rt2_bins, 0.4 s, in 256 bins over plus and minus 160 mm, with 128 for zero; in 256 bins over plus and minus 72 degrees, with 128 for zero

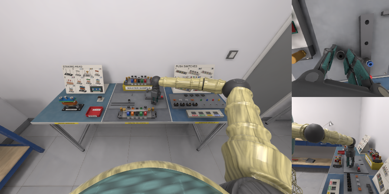R 773 -209 29, 1 0 -100, 82 -57 1, 33. Head -10 42. Camera 133 -15 687, 73 -12 -67, -17 -99 0

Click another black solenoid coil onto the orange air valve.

0 128 128 128 128 128 128 231 128 128
